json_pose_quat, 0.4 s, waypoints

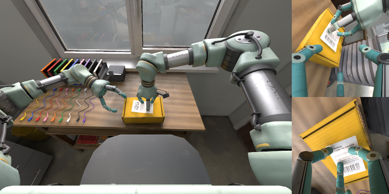R 450 -8 79, 2 0 -100, -54 84 -1, 42, tips 0 -29 147, 26 15 146, -25 14 147. L 437 128 122, -35 -83 -44, -17 -40 90, 95, tips 0 56 147, 48 -28 147, -48 -28 147. Base. Head 0 49. Camera 102 2 537, 65 0 -76, 0 -100 0
{"right": {"position": [0.450, -0.008, 0.079], "rotation": [0.008, -0.281, 0.960, -0.001], "gripper": 0.042, "thumb": [0.000, -0.029, 0.147], "index": [0.026, 0.015, 0.146], "middle": [-0.025, 0.014, 0.147]}, "left": {"position": [0.437, 0.128, 0.122], "rotation": [0.521, 0.831, -0.167, -0.103], "gripper": 0.095, "thumb": [0.000, 0.056, 0.147], "index": [0.048, -0.028, 0.147], "middle": [-0.048, -0.028, 0.147]}, "base": [0.000, 0.000, 0.000], "head": [0.000, 0.854]}

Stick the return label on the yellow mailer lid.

{"right": {"position": [0.449, -0.006, 0.084], "rotation": [0.001, -0.280, 0.960, 0.000], "gripper": 0.050, "thumb": [0.000, -0.032, 0.148], "middle": [-0.031, 0.019, 0.149]}, "left": {"position": [0.436, 0.161, 0.140], "rotation": [0.521, 0.831, -0.167, -0.104], "gripper": 0.093, "thumb": [0.000, 0.054, 0.147], "index": [0.047, -0.027, 0.147], "middle": [-0.047, -0.027, 0.147]}}
